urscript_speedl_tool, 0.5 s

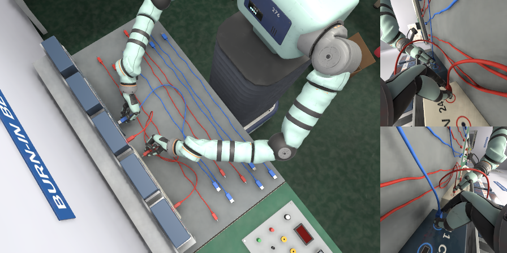R -239 1047 308, -57 67 -48, 66 2 -75, 5, tips 14 26 104, 13 51 105, 5 37 56. L -145 1045 180, -67 60 -43, 54 0 -84, 1, tips 11 -29 105, 13 -48 106, 5 -38 53. Base. Camera 1094, 1 97 26, 100 -1 0

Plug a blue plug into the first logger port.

speedl(in_tool([-0.011, -0.001, 0.013, 0.00, 0.00, 0.00]), a=5) # right
rq_move(255) # right
set_thumb([-0.003, 0.001, 0.000]) # right
set_index([0.000, 0.000, 0.000]) # right
set_middle([0.000, 0.000, 0.003]) # right
speedl(in_tool([-0.010, 0.000, 0.014, 0.00, 0.00, 0.00]), a=5) # left
rq_move(255) # left
set_thumb([0.000, 0.000, 0.000]) # left
set_index([0.000, 0.000, 0.000]) # left
set_middle([0.000, 0.000, 0.000]) # left
set_base([0.000, 0.000, 0.000])
